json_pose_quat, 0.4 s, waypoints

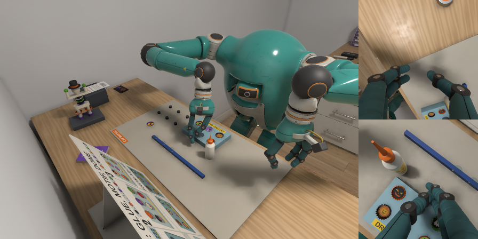R 456 30 43, 28 18 -94, 65 -76 5, 0, tips 0 26 139, 12 24 156, -12 25 157. L 428 319 117, 0 0 -100, 89 -45 0, 34, tips 0 26 146, 12 -25 147, -12 -25 147. Base. Camera 880 442 557, -51 -63 -59, -75 66 -5
{"right": {"position": [0.456, 0.030, 0.043], "rotation": [0.037, -0.923, -0.345, -0.168], "gripper": 0.000, "thumb": [0.000, 0.026, 0.139], "index": [0.012, 0.024, 0.156], "middle": [-0.012, 0.025, 0.157]}, "left": {"position": [0.428, 0.319, 0.117], "rotation": [0.001, -0.850, -0.526, 0.001], "gripper": 0.034, "thumb": [0.000, 0.026, 0.146], "index": [0.012, -0.025, 0.147], "middle": [-0.012, -0.025, 0.147]}, "base": [0.000, 0.000, 0.000]}

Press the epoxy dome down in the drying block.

{"right": {"position": [0.454, 0.030, 0.043], "thumb": [0.000, 0.032, 0.133], "index": [0.012, 0.019, 0.155], "middle": [-0.012, 0.019, 0.156]}, "left": {"rotation": [0.002, -0.850, -0.527, 0.001], "gripper": 0.035, "thumb": [0.000, 0.027, 0.146], "middle": [-0.012, -0.024, 0.147]}}
